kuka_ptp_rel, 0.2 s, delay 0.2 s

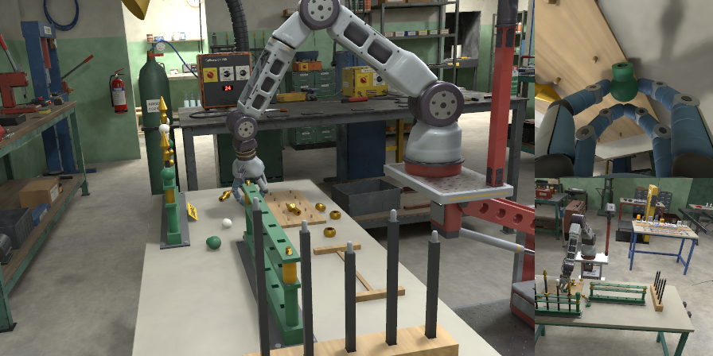R joints 9 45 104 -23 37 37, 805 -146 50, -11 -23 -97, 90 -44 0, 28, tips 18 -21 146, 18 23 146, -18 4 145, -18 -5 145. Torso joints 406. Base. Camera 1012 1269 505, -17 -95 -26, -98 19 -5

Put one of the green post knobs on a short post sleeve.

PTP_REL {A1 -6.24, A2 -3.97, A3 0.47, A4 -8.61, A5 7.27, A6 4.24}
GRIP(13.2)
